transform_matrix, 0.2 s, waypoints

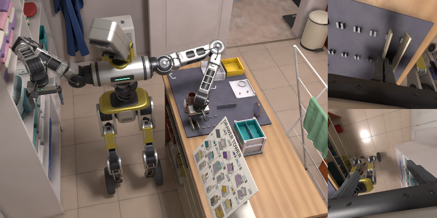R 322 -336 457, 0 0 -100, 0 -100 0, 110. L 185 383 44, -21 0 -98, 1 -100 0, 2. Base. Camera 1463 -46 1547, -67 13 -73, 19 98 -1
right matrix: 1.000 0.001 0.000 0.322 0.001 -1.000 0.000 -0.336 0.000 0.000 -1.000 0.457; gripper: 0.110
left matrix: 0.978 0.007 -0.208 0.185 0.007 -1.000 -0.003 0.383 -0.208 0.001 -0.978 0.044; gripper: 0.002
base: 0.000 0.000 0.000

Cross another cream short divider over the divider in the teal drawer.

left matrix: 0.978 0.007 -0.208 0.185 0.007 -1.000 -0.003 0.383 -0.208 0.001 -0.978 0.062; gripper: 0.000
